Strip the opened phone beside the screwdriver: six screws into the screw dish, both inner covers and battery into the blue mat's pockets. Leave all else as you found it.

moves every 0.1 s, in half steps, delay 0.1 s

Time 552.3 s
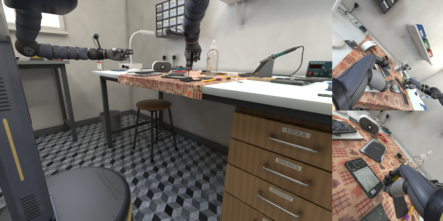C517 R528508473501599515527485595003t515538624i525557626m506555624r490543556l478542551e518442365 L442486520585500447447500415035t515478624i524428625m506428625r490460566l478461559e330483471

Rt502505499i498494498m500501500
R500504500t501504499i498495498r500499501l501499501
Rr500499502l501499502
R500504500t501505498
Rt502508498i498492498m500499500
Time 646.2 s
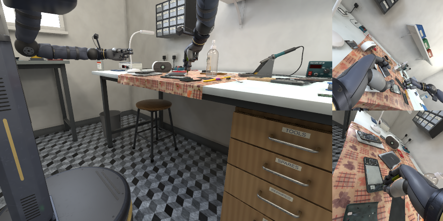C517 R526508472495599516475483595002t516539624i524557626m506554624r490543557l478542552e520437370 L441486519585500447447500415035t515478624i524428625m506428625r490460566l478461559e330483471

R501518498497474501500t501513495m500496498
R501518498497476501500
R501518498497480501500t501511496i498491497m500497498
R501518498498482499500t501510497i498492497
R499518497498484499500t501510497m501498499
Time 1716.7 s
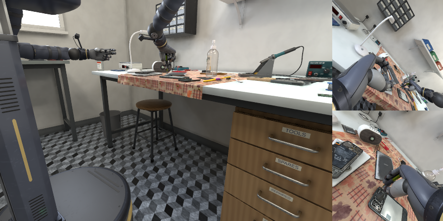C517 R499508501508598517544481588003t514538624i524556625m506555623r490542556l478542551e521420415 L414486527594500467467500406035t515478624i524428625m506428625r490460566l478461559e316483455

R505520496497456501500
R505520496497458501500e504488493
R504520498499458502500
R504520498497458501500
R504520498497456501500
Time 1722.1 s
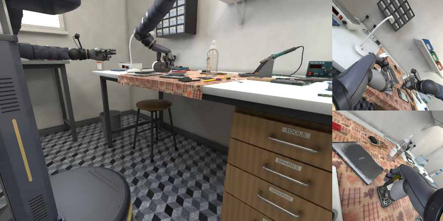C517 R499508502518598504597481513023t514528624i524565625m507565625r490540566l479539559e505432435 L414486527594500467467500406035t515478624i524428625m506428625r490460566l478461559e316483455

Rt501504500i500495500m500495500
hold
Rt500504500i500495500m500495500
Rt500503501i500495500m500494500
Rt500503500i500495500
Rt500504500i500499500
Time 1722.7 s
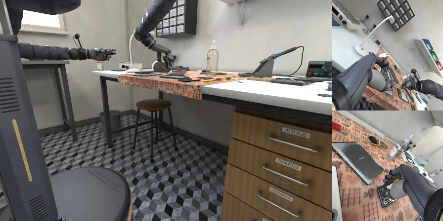C517 R499508502518598504597481513011t515532625i524559626m507558626r490540566l479539559e505432435 L414486527594500467467500406035t515478624i524428625m506428625r490460566l478461559e316483455

Rt500502499i500498499
Rt500505498i499496498m500497498r500500499
Rt501511496i499492497m499494496r500500497l500500498
Rt502518493i498489496m499491495l501500497
R499520497499496502500t502517494r500500497
R499520497499492502500r500500497l501501497
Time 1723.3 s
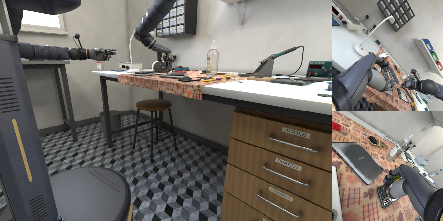C517 R499508502519598504597481513002t515538623i524557625m506553623r490540563l479539557e505432435 L414486527594500467467500406035t515478624i524428625m506428625r490460566l478461559e316483455

R502520497498486503500r500500497
R502520497496482502500m500495498r500500497l500500498
R502520497497478501500t502516494i497489496r500500497l500500498
R502520497499472502500
R500520496498468503500m500495498r500501498l500501498
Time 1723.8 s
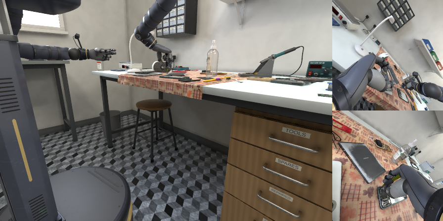C517 R499508501518598507594481529001t515538623i524558625m506551623r490540559l479540554e508430432 L414486527594500467467500406035t515478624i524428625m506428625r490460566l478461559e316483455

R502520497499464502500e522488476
R502520497499460502500
R502520497496458502500r499501499l500501499
R502520497497458501500
R503520495499458502500e521486471
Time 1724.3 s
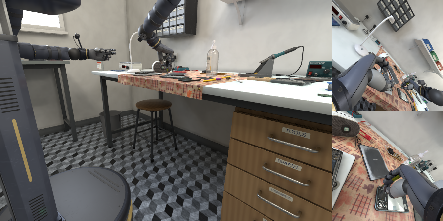C517 R499508501515598512578481560001t515538623i524558625m506551623r490541557l478541552e515426425 L414486527594500467467500406035t515478624i524428625m506428625r490460566l478461559e316483455

R503520495498456503500r500501499
R502520497498456503500
R502520497499456502500
R502520497497456501500
R502520497497456501500
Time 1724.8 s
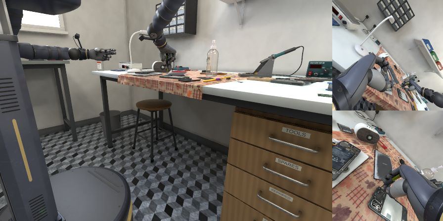C517 R500508501509598517548481586001t515538623i524558625m506551623r490542556l478542551e521421416 L414486527594500467467500406035t515478624i524428625m506428625r490460566l478461559e316483455

R502522497499458502500
R502520497499458502500e510508473
R502520497497456501500e507502481
R501522498496456502500e502492497
R501520498498456503500e500492504
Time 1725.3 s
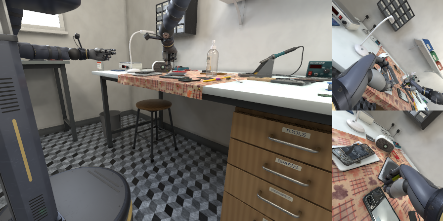C517 R500508501502598519510481598001t515538623i524558625m506551623r490542556l478542551e524418410 L414486527594500467467500406035t515478624i524428625m506428625r490460566l478461559e316483455

R501520498499456502500
R501520498497456501500
R501520498497456501500
R501520498497458501500
R501522498497458501500
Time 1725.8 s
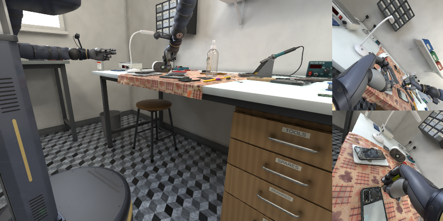C517 R501508501494598518471481594001t515538623i524558625m506551623r490542556l478542551e523413412 L414486527594500467467500406035t515478624i524428625m506428625r490460566l478461559e316483456

R501522498497458501500
R501520498497462501500
R499520497499466502500e491526513
R499520497499470502500e494536510
R499520497497474501500e493536507
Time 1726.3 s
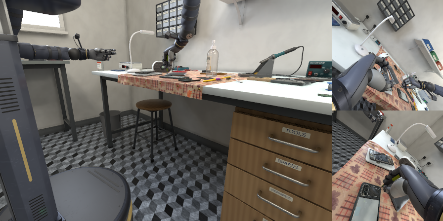C517 R501508501488598515441481578001t515538623i524558625m506551623r490542556l478542551e521415417 L414486527594500467467500406035t515478624i524428625m506428625r490460566l478461559e316483455

R499520497497480501500
R499522497498484499500
R498522496498488499500
hold
hold
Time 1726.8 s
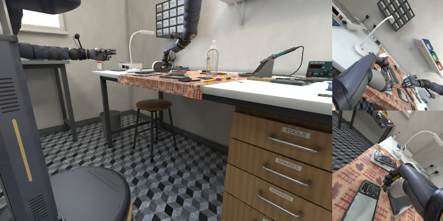C517 R501508502487598513430481569001t515538623i524558625m506551623r490542556l478542551e520419419 L414486527594500467467500406035t515478624i524428625m506428625r490460566l478461559e316483455

R499520497
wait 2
Rt501508497i499494498m500498499
Rt500501500i500500501m500499500
Rt500499500i500502500m500502500
Rt500498500i500503500m500503500
Rt500497500i500504499m500504500
Rt500492500i500507499m500512501r500499502l500499501
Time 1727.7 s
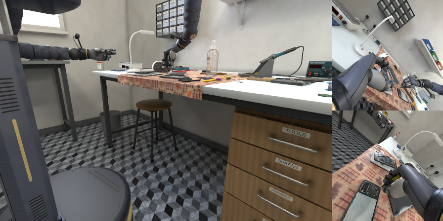C517 R501508502487598513430481569005t515536624i524560626m506552623r490542556l478542551e519419419 L414486527594500467467500406035t515478624i524428625m506428625r490460566l478461559e316483455

Ri500505500m500515502l500498504
Rm500515502r500499506l500499503
Rm500505501r500499504l501498503
Rt500500501m500500501l501499504
R500522496498510499500t500500501m500497500r500500502l501499504
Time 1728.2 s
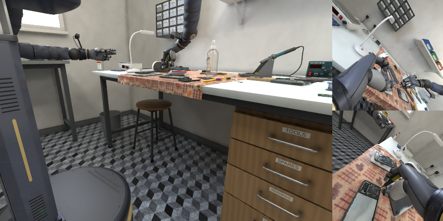C517 R501508502486598513430481569024t515528624i524566626m506569625r490540561l478540555e519419419 L414486527594500467467500406035t515478624i524428625m506428625r490460566l478461559e316483455

R498520496498528499500r500500502l500501503
R497520493497548501500m500499500r500500502l500500502
R495522492497568501500r500500502
R494520494498580499500r500500502
R496520495500582500500r500500502
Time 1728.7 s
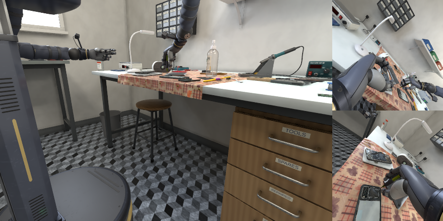C517 R500508502491598516458481589023t515528625i524566626m506566625r490540564l478539559e522415413 L414486527594500467467500406035t515478624i524428625m506428625r490460566l478461559e316483455

R496520495499582502500
R496520495497582501500e496534507
R496522495497582501500
R496520495497584501500
R497520498497584501500e466542557
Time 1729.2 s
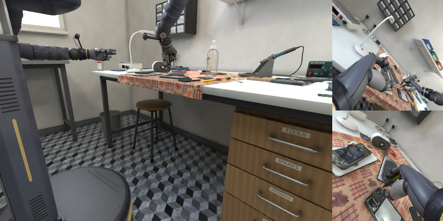C517 R500508501505598519532481593023t515528625i524566626m506566625r490540566l478539560e522418413 L414486527594500467467500406035t515478624i524428625m506428625r490460566l478461559e316483456

R497520501497584501500e456542564
R497520501496582500500e451544566
R496522500497582501500e444546564
R496520500497576501500e445544555
R498520499496560502500e453536543
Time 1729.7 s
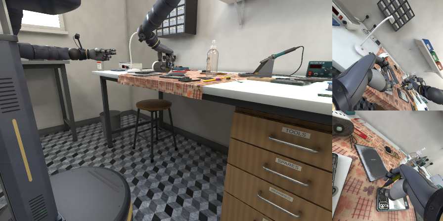C517 R499508502516598510588481543023t515528625i524566626m506566625r490540566l478539560e512428429 L414486527594500467467500406035t515478624i524428625m506428625r490460566l478461559e316483455

R499520497496538502500
R500520496497518501500
hold
hold
R501520498
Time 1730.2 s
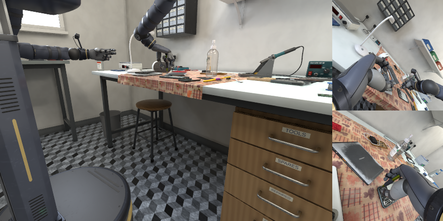C517 R499508502518598504597481513023t515528625i524566626m506566625r490540566l478539560e505432435 L414486527594500467467500406035t515478624i524428625m506428625r490460566l478461559e316483455

hold
hold
hold
hold
hold
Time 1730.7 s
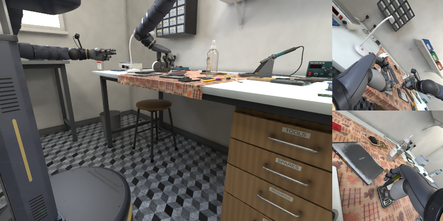C517 R499508502518598504597481513023t515528625i524566626m506566625r490540566l478539560e505432435 L414486527594500467467500406035t515478624i524428625m506428625r490460566l478461559e316483455

hold
hold
hold
hold
hold
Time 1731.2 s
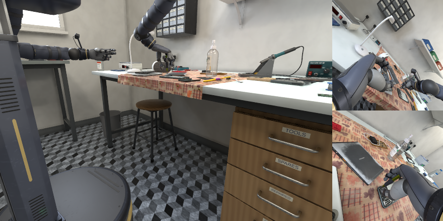C517 R499508502518598504597481513023t515528625i524566626m506566625r490540566l478539560e505432435 L414486527594500467467500406035t515478624i524428625m506428625r490460566l478461559e316483455

hold
hold
hold
Rt500504500i500496500m500497500
Rt500506500i500494500m500495500
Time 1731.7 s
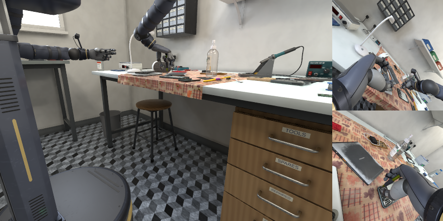C517 R499508502518598504597481513023t515528625i524566626m506566625r490540566l478539560e505432435 L414486527594500467467500406035t515478624i524428625m506428625r490460566l478461559e316483455

Ri500494500m500495500
Rt500505500i500494500m500495500
Rt500505500i500495500m500495500
Rt500502499i499497499m500499499
Rt500507497i499495498m500497498r500500499l501501499
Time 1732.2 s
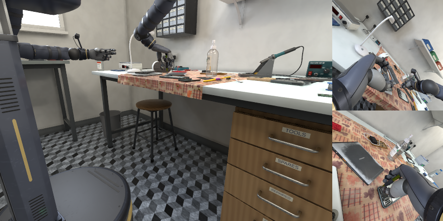C517 R499508502519598504597481513008t515535625i524559626m506559626r490540566l478539560e505432435 L414486527594500467467500406035t515478624i524428625m506428625r490460566l478461559e316483455

Rt501514495i498493497m500495497r500500497l501500497
Rt501518493i498490496m499492496
R499520497497494501500m499493497r500500497l501500497
R500520496497488501500t501517493i498490496m499493497r500500497l501500497
R500520496498484503500r500500497
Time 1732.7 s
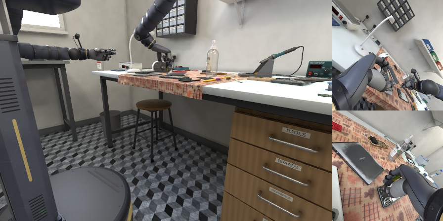C517 R499508502519598504597481515003t515538623i524557625m506556624r490540563l479539557e505432435 L414486527594500467467500406035t515478624i524428625m506428625r490460566l478461559e316483455

R502520497498480503500r500500497l500500498
R503520495499476502500r500500497l500500498
R502520494497472501500
R502520494497468501500t502517494r500501498l500501498
R503520495498462503500e523486475
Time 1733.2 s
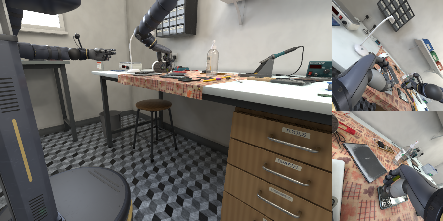C517 R499508502518598508592481534002t515539623i524557625m505555623r491540559l479539553e509430431 L414486527594500467467500406035t515478624i524428625m506428625r490460566l478461559e316483455

R503520495498460503500
R503520495497458501500t502517493r499501499l500501499
R503520495497456501500
R503520495499456502500e522486469
R504520493499458502500r500502499l500501500
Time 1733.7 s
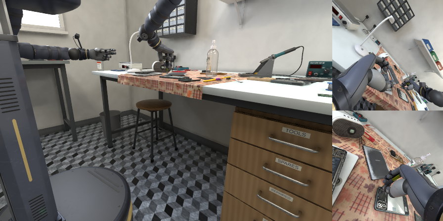C517 R499508501514598513573481566002t515539624i524557625m505555624r490541557l478541551e516425423 L414486527594500467467500406035t515478624i524428625m506428625r490460566l478461559e316483455

R503520495496458502500
R505520496496456502500
R505520496499456502500
R505520496499456502500e511490479
R505520496497458501500
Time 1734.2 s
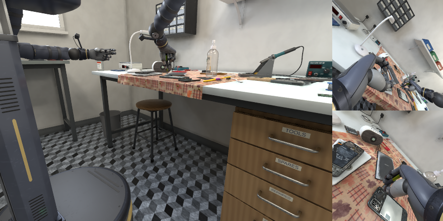C517 R499508501507598518541481589002t515539623i524557625m505555624r490543556l478542551e522420414 L414486527594500467467500406035t515478624i524428625m506428625r490460566l478461559e316483455

R504520498497458501500
R504520498497456501500
R504520498499456502500
R504520498499456502500
R504520498497458501500
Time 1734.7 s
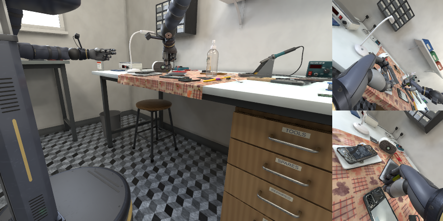C517 R500508501500598519503481598002t515539624i524557625m505555623r490543556l478542551e524416410 L414486527594500467467500406035t515478624i524428625m506428625r490460566l478461559e316483455

R503520499497458501500
R503520499497456501500
R503520499497456501500
R503520499497458501500
R503520499497460501500
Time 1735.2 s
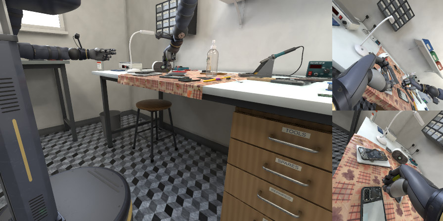C517 R500508501493598517464482592002t515539624i524557625m505555623r490543556l478542551e523413413 L414486527594500467467500406035t515478624i524428625m506428625r490460566l478461559e316483455

R503520499499464502500
R501520498499468502500
R500520500498472499500e491530513
R498520499498476499500e494534506
R499520497497480501500
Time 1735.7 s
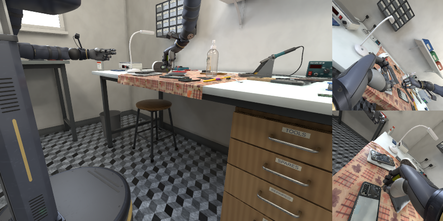C517 R501508501488598514438481576002t516538624i524557625m505554623r490543556l478542551e521417417 L414486527594500467467500406035t515478624i524428625m506428625r490460566l478461559e316483455

R499520497497484501500
hold
hold
hold
Rt499510497i499494498m500498499
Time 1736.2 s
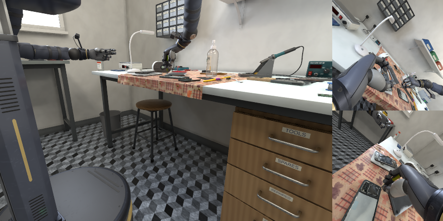C517 R501508501487598513430482569002t517539624i524558625m505553623r490543556l478542551e520419418 L414486527594500467467500406035t515478624i524428625m506428625r490460566l478461559e316483455

Rt500501500i500499500m500499500
Rt500499500i500501500m500501500
Rt500497500i500503500m500503500
Rt499497500i500504500m500506501
Rt499493500i500506500m500510502r500499502l500499501
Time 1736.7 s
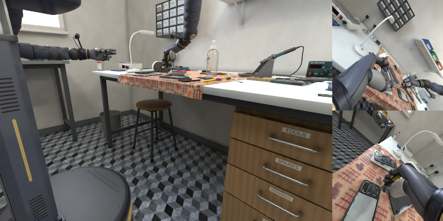C517 R501508501487598513430482569006t517536624i524560626m505554623r490543556l478542551e520419418 L414486527594500467467500406035t515478624i524428625m506428625r490460566l478461559e316483455

Rt498493500m501511502l501498503
Ri499503500m501507501r500498506l500499503
Rr500499504l501499505
hold
R499520497498508499500r500500502l500500503
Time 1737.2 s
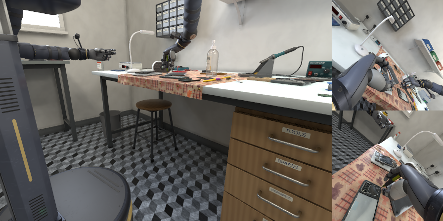C517 R501508501486598513430481569022t515529624i524566626m506566625r490541561l479540556e520419418 L414486527594500467467500406035t515478624i524428625m506428625r490460566l478461559e316483455

R497520498498526499500r500500502l500500502
R498520496498546499500r500500502l500500502
R497520493499566502500r500500502
R496520495499578502500r500500502
R496520495498582499500l500499501
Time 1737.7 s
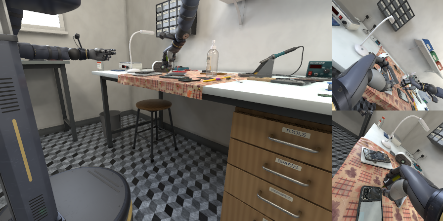C517 R500508501492598517463481591022t515528624i523566626m506566625r490541564l478540559e523416413 L414486527594500467467500406035t515478624i524428625m506428625r490460566l478461559e316483455

R496520495498582499500
R495520497497582501500e497540501
R495520497497584501500e493564503
R499520494497584501500l501500500e482560524
R498520496497582501500e470548547
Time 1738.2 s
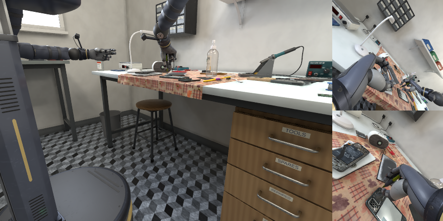C517 R500508502506598518538481590022t515528624i523566626m506566625r490541565l478539560e523420412 L414486527594500467467500406035t515478624i524428625m506428625r490460566l478461559e316483455

R496520500497582501500e460548558
R496520500497584501500e452548564
R497520501497584501500e443546566
R498520499497576501500e443542559
R498520499497562501500r500499501
